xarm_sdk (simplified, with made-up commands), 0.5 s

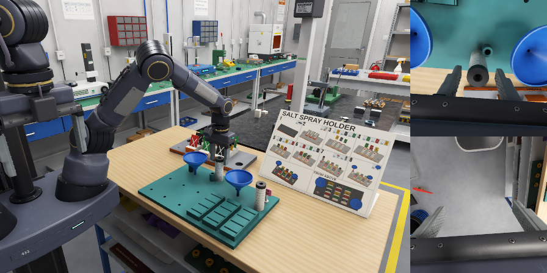R 376 -29 381, 0 0 -100, 0 100 0, 110. L 304 578 108, 0 0 -100, -100 -1 0, 55. Base. Camera 869 -176 601, -60 70 -39, 76 65 0
right.set_servo_cartesian([376.2, -29.3, 381.2, -179.9, -0.1, 180.0])
right.set_gripper_position(850)
left.set_servo_cartesian([303.7, 578.4, 107.5, 179.8, -0.1, -89.4])
left.set_gripper_position(425)
base.move(0.0, 0.0, 0.0)

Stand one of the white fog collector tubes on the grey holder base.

right.set_servo_cartesian([375.9, -29.4, 381.3, -180.0, 0.0, 180.0])
left.set_servo_cartesian([303.7, 579.2, 97.5, 179.8, 0.1, -89.3])
left.set_gripper_position(116)
base.move(0.0, 0.1, 0.0)
